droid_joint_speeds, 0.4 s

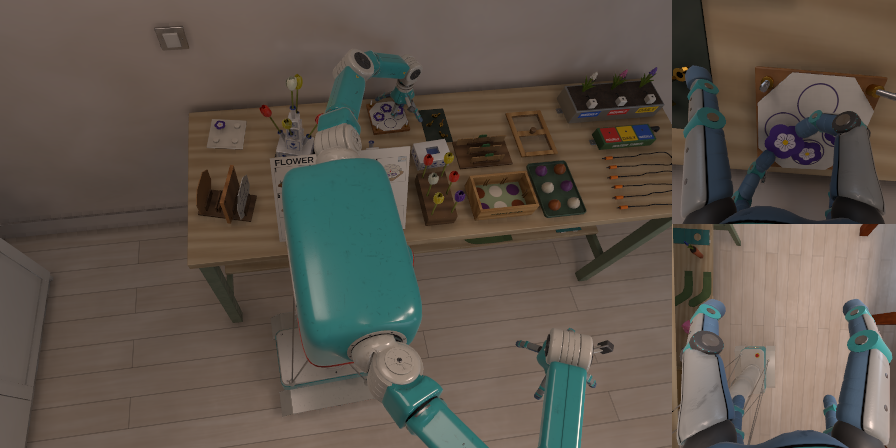R joints 84 85 -66 127 91 -82 -163, 418 -304 355, 34 -1 -94, -66 -71 -23, 126, tips 0 -80 119, 80 0 119, 0 80 119, -80 0 119. L joints 32 79 -62 55 -77 61 -153, 356 693 43, -1 -1 -100, -65 -76 1, 34, tips 0 24 111, 91 0 113, 0 -23 111, -91 0 113. Torso joints 586. Base. Camera -134 -389 1390, 12 43 -89, 98 -18 4

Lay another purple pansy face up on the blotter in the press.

[0.00, 0.00, 0.00, 0.00, 0.00, 0.00, 0.00, 0.00, 0.000, 0.000, 0.000, 0.000, 0.000, 0.000, 0.000, 0.000, 0.000, 0.000, 0.000, 0.000, 0.00, -0.03, 0.00, -0.05, 0.00, -0.01, -0.03, 0.76, 0.000, 0.000, 0.000, 0.000, 0.000, 0.000, 0.000, 0.000, 0.000, 0.000, 0.000, 0.000, 0.000, 0.000, 0.000, 0.000]
